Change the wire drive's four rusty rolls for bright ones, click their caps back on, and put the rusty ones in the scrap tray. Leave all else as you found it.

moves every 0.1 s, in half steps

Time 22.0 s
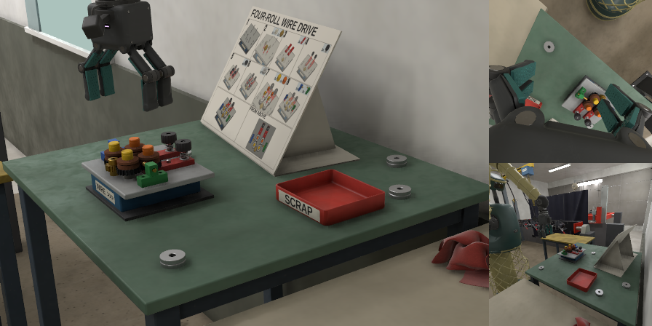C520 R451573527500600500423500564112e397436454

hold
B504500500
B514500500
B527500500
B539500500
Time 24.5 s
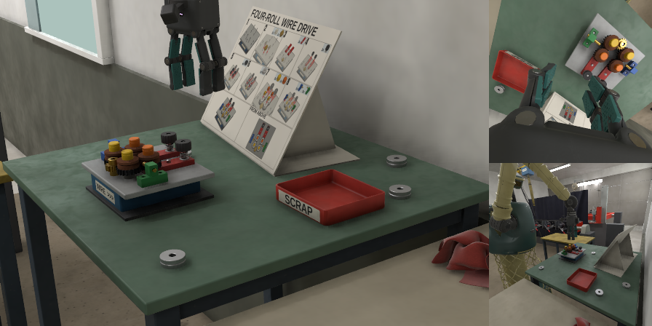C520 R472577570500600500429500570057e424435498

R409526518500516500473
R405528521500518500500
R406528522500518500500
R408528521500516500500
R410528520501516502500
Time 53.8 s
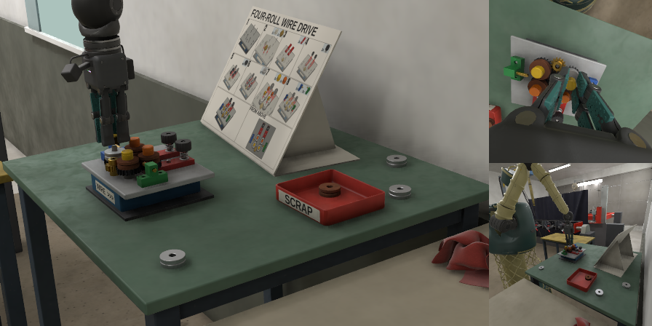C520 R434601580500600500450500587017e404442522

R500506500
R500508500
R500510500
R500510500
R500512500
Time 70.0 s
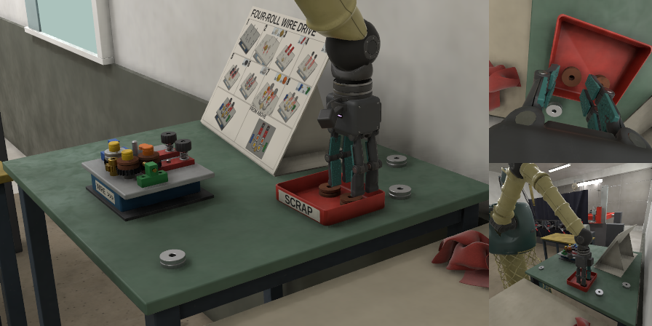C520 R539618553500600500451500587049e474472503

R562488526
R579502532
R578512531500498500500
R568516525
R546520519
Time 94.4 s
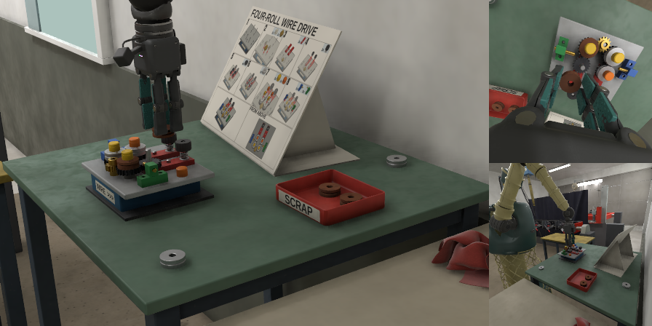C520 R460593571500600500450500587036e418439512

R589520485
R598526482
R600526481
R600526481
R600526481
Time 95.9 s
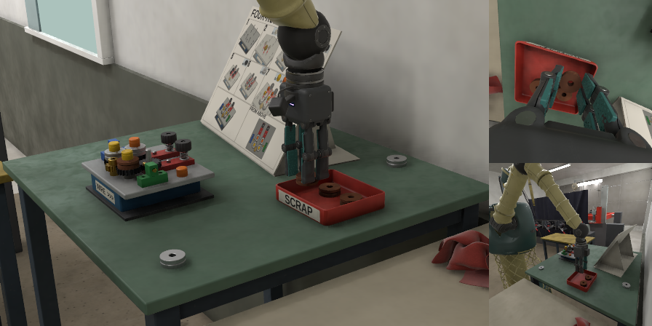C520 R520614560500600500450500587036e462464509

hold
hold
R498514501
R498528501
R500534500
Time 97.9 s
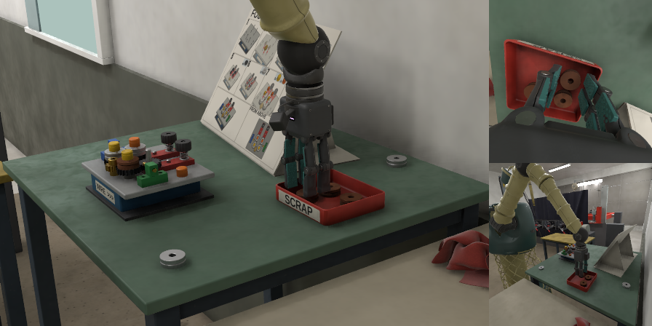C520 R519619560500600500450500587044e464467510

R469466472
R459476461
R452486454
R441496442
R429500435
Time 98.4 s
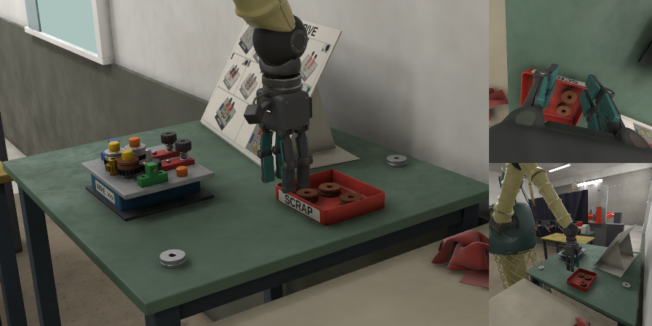C520 R508614549500600500450500587050e457457503

R422502430
R420502426
R422502425
R422502425
R423502427
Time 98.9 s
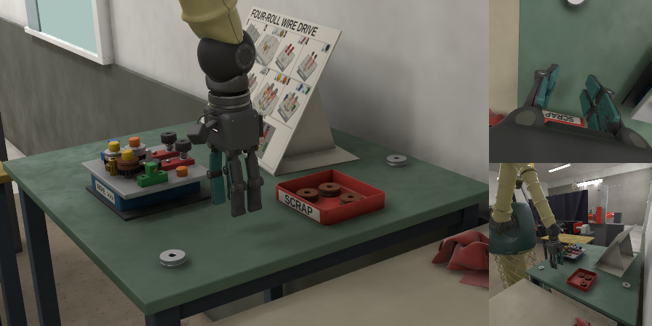C520 R487614529501600501450500587050e449447496

R424504429
R432504435
R439504443
R448510451
R455516459
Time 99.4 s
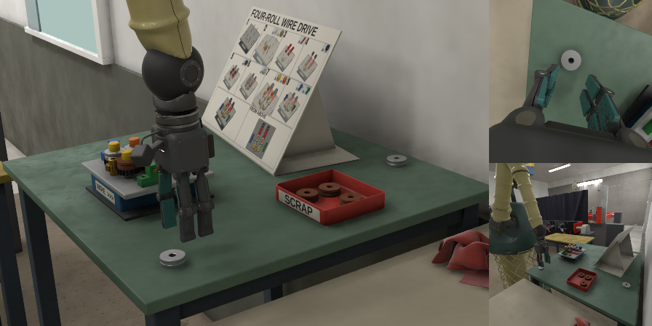C520 R469616512501600500450500587050e444442491

R469522472
R482524485
R492516493
hold
hold
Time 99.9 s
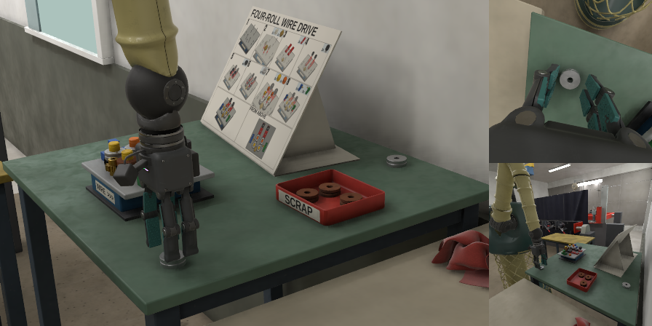C520 R464620507500600500450500587050e447444493

hold
R500506500
R499514498
R499514498
R500510500
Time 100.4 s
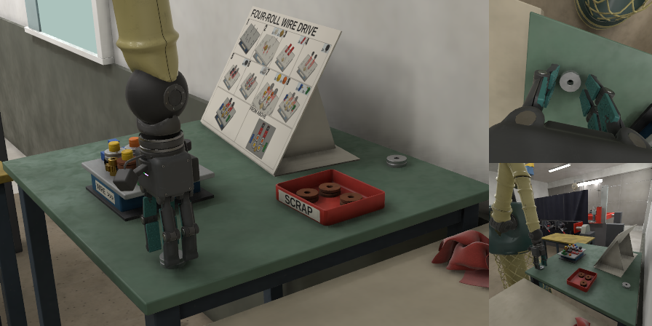C520 R464623507500600500450500587050e448446495

hold
hold
R498498501500500500481
hold
R500500500
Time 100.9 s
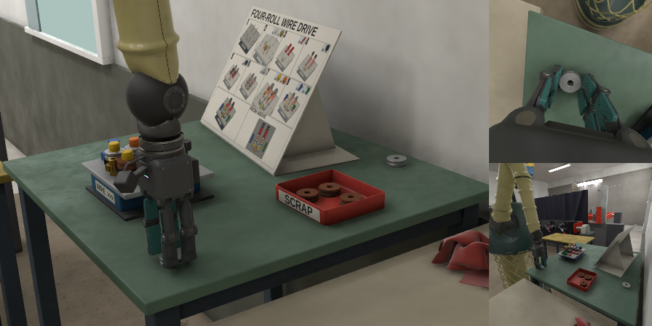C520 R464623507500600500450500587037e449447495

hold
hold
R500500500500500500493
R500500500500500500504
hold
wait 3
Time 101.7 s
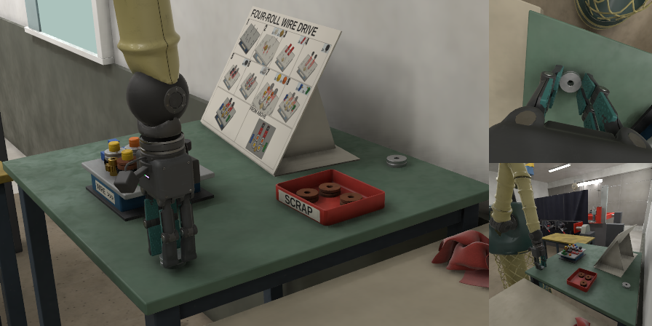C520 R464623507500600500450500587037e449447495

R498484501
R497466506
R493454523
R488450539
R488454555
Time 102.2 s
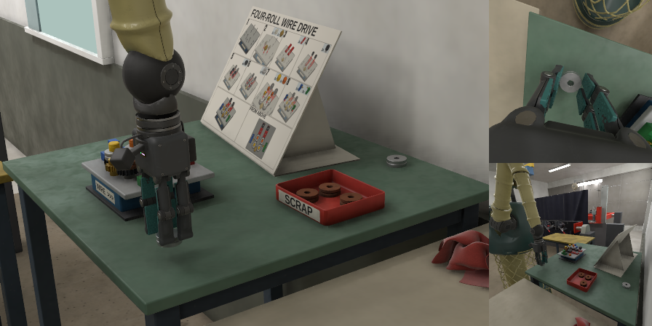C520 R463614512500600500450500587037e440440492

R487460565
R485462581
R479460595
R477458604
R477456604
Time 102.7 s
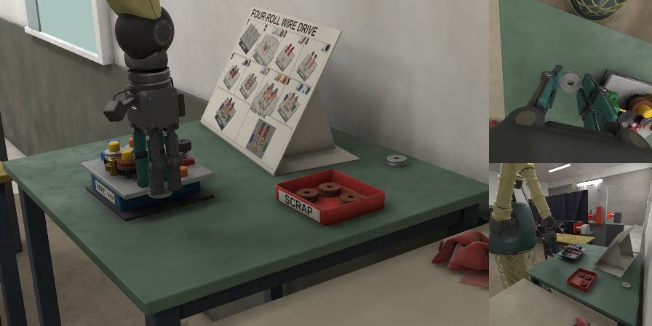C520 R458604535500600499450501587037e425436499

R479456603
R479458603e464498521
R481462599
R483466591
R483474575
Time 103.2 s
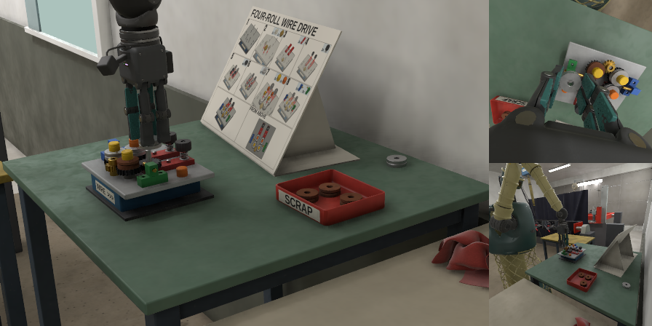C520 R453593561500600499450501587037e413436507

R486486559
R491506544
R494524534
R497532518
R499530505
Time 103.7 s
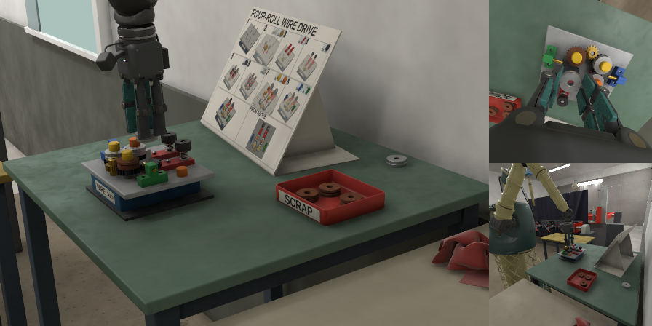C520 R450596573500600499450500587037e412440515

R500518500
hold
hold
hold
R499500498
R499502498
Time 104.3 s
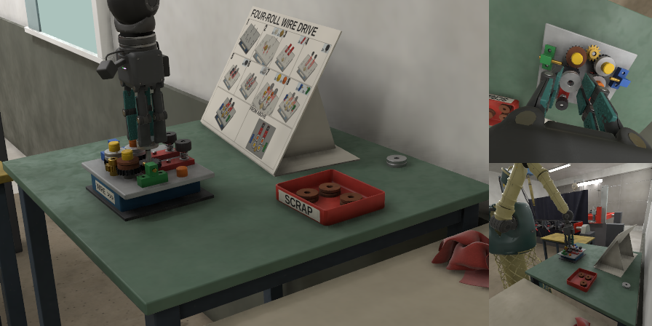C520 R450598573500600500450500587037e413441516

R499506498
R500508500
R500510500
R500510500
R500510500
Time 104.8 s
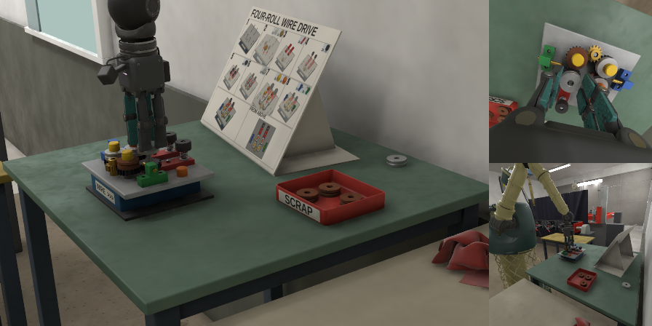C520 R450601572500600500450500587037e415442518

R500510500
R500510500
R499510498
R499510498
R500510500
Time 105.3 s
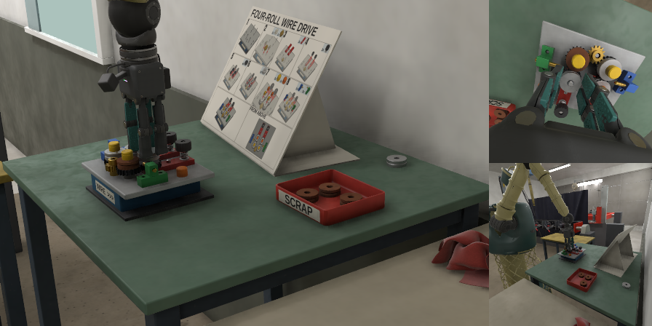C520 R450604572500600500450500587037e416444519

R500508500
hold
R500502500500500500514
R500500500500500500507
hold
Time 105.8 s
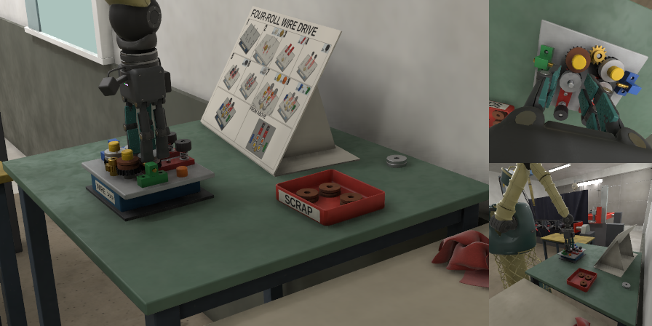C520 R450605572500600500450500587048e417444520

hold
hold
hold
R498486501
R500470500500500500489
R509462495
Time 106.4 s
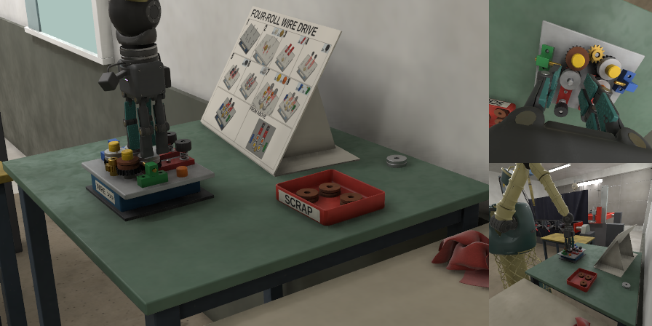C520 R450603573500600500450500587044e415443518

R519464489
R540478481
R558492476
R558506476
R544516481
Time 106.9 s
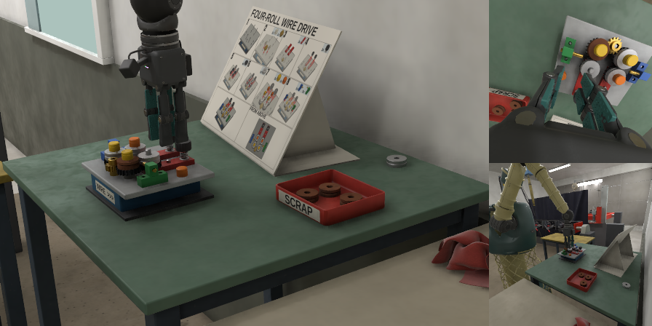C520 R462598568499600500450500587033e421441512

R523528489
R507540496
R500540500
R498532501
R498516501
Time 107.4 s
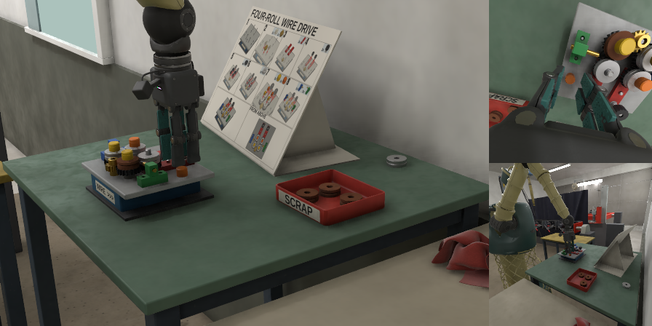C520 R465607566500600500450500587033e427446516

hold
hold
R500508500
R500518500
R500520500
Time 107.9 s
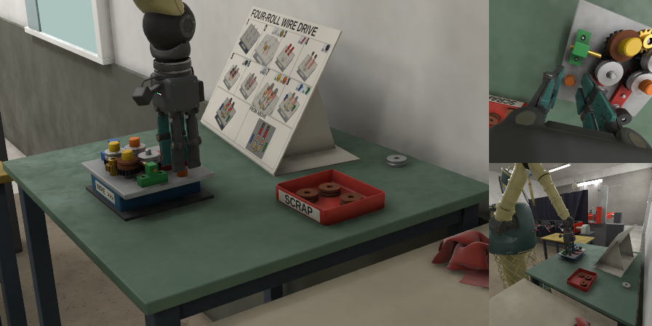C520 R465609566500600500450500587033e428447518

R500518500
R500512500
R500508500
R500504500
hold
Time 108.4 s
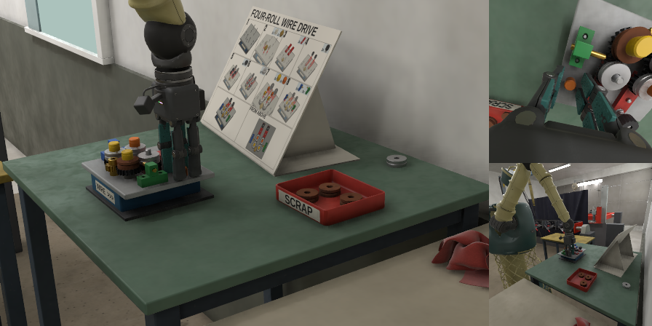C520 R465612566500600500450500587033e430449520

R499500498500500500481
hold
hold
hold
hold
hold
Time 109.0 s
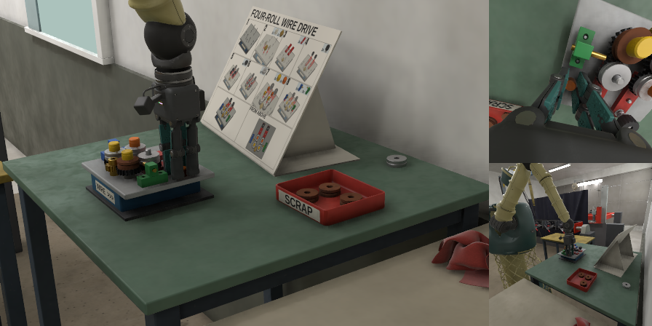C520 R465612566500600500450500587017e430449520

R498486501
R498470501
R490456503
R481448507
R464448514
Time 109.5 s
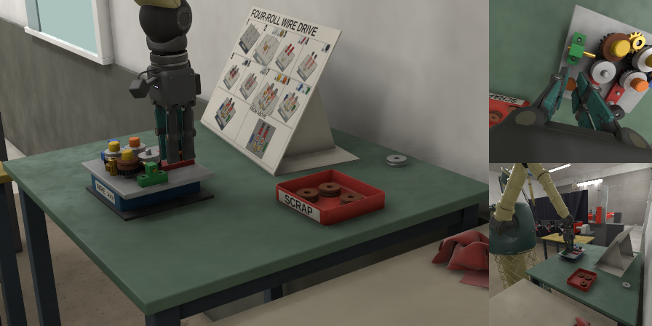C520 R464605567500600500450500587017e424444515

R450452522
R449462523
R452474521
R467494515
R482512508
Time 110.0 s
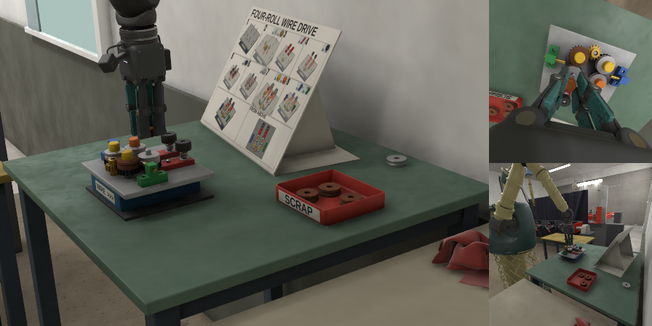C520 R451596572500600500450500587017e412439515

R493524504
R498526501
R500516500
R500504500
hold
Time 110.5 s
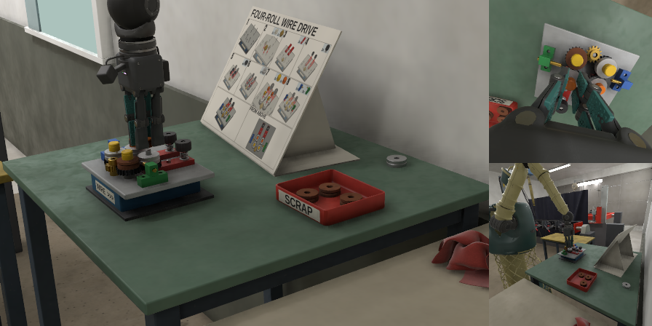C520 R450600572500600500450500587017e414442517

hold
hold
R500504500
R500506500
R500508500
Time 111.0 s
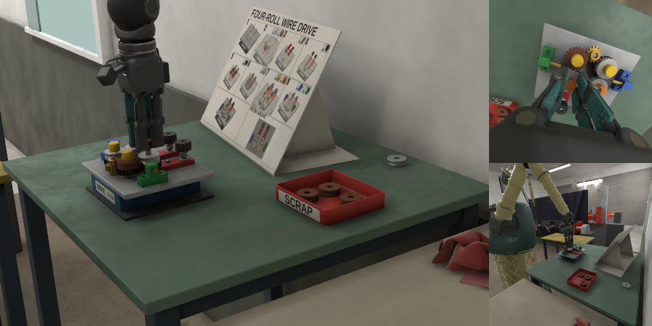C520 R450601572500600500450500587017e414442518

R500510500
R500512500
R500512500
R500510500
R499510498
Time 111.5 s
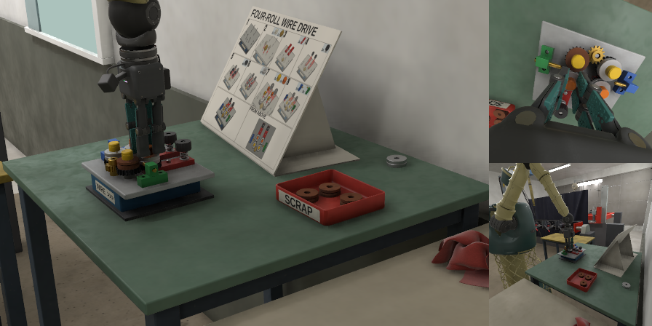C520 R450604572500600500450500587017e416444520

R497510499
R497510499
hold
hold
hold
R497502499
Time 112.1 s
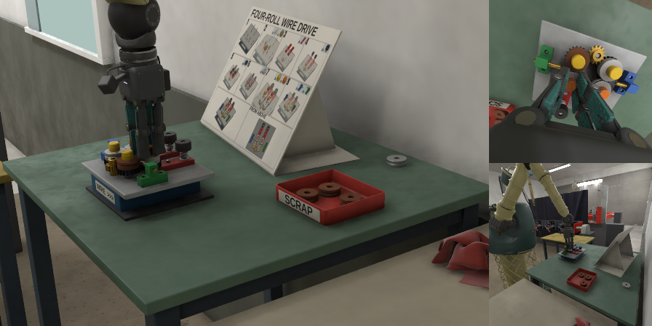C520 R450604572500600500450500587017e416444520

R497498499
R497496499
hold
hold
R499498498
hold
hold
hold
R500500500
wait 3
R500500500500500500516
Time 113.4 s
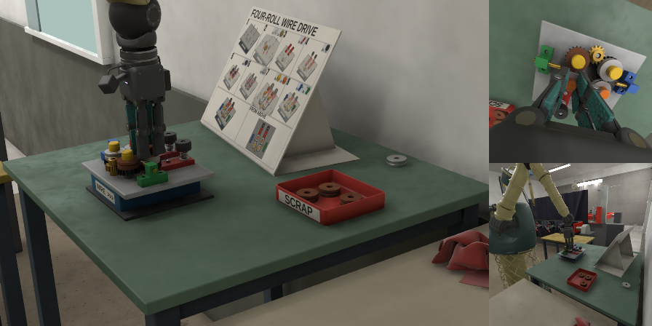C520 R450604572500600500450500587017e416444520

hold
hold
hold
R497494499
R497478499
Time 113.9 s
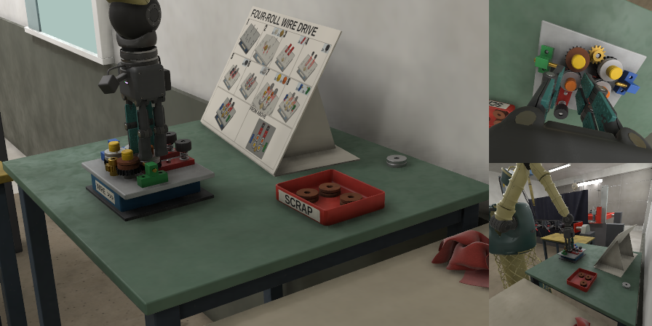C520 R450604572500600500450500587033e416444520

R496462498
R489456493
R479464487
R459486478
R446506471
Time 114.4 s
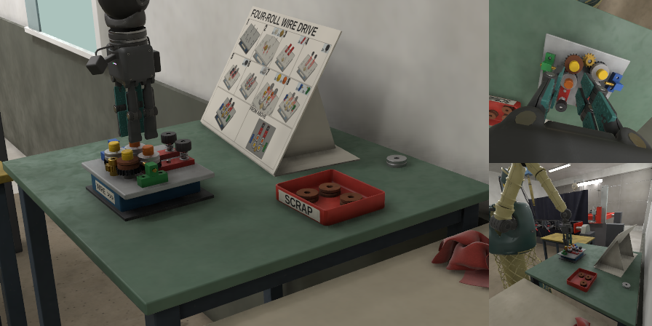C520 R447596570500600500450500587033e409438513

R453516474
R470516485
R487512494500500500500
hold
hold
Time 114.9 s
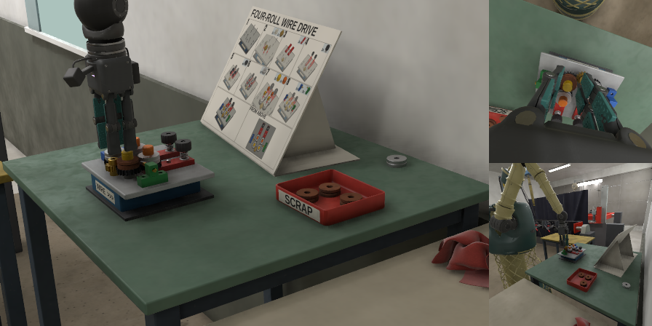C520 R438599566500600500450500587033e406437514

R500500500
R500508500
R500514500
R500518500
R500516500
